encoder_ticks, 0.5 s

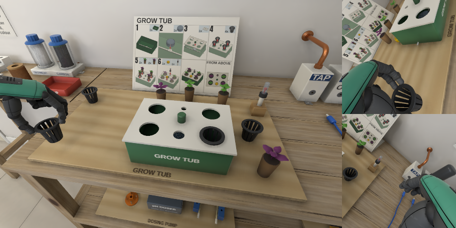R joints 43 110 6 122 107 -81 33, 398 -329 292, 0 0 -100, 100 0 0, 96, tips 15 -12 123, 21 106 124, 4 106 125, -13 107 122, -28 104 102. L joints 77 94 -58 111 116 -65 -36, 453 352 113, 3 -2 -100, -64 77 -3, 52, tips 15 -9 125, 24 -76 125, 6 -76 126, -10 -40 61, -21 -40 55. Torso joints 194. Base. Head 6 29. Camera 173 9 390, 77 9 -63, 10 -100 -2
2533,3297,2121,3436,3269,1132,2419,96,15,-12,123,21,106,124,4,106,125,-13,107,122,-28,104,102,2927,3120,1389,3309,3371,1311,1635,52,15,-9,125,24,-76,125,6,-76,126,-10,-40,61,-21,-40,55,194,0,0,2048,2112,2374

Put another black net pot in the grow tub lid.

2534,3296,2120,3436,3268,1132,2419,96,15,-12,123,21,106,124,4,106,125,-13,107,122,-28,104,102,3020,2977,1400,3415,3237,1272,1915,37,15,-16,125,23,-75,126,6,-73,125,-10,-41,59,-21,-41,53,194,0,0,2048,2111,2374
